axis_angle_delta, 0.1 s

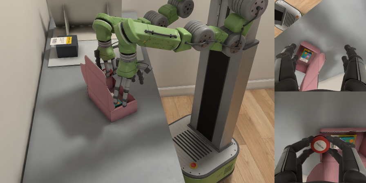R 521 -173 102, 0 -1 -100, 2 100 -1, 29, tips 19 -23 145, 18 22 145, -18 21 146, -18 -22 146. L 588 117 212, 0 1 -100, 87 48 0, 126, tips 19 74 147, 18 -74 147, -18 -73 147, -18 74 147. Base. Camera 1112 911 987, -45 -63 -63, -82 58 0

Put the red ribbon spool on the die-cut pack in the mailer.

right position: 2.4 6.1 -0.1; rotation: 0.78 -0.62 0.03 0.6; gripper: 1.4; thumb: 0.0 0.8 -0.3; index: 0.0 -1.2 -0.4; middle: 0.0 -1.2 -0.4; ring: 0.0 1.3 -0.4
left position: 0.0 0.0 0.0; thumb: 0.0 0.0 0.0; index: 0.0 0.1 0.0; middle: 0.0 0.0 0.0; ring: 0.0 0.0 0.0
base: 0.0 0.0 0.0
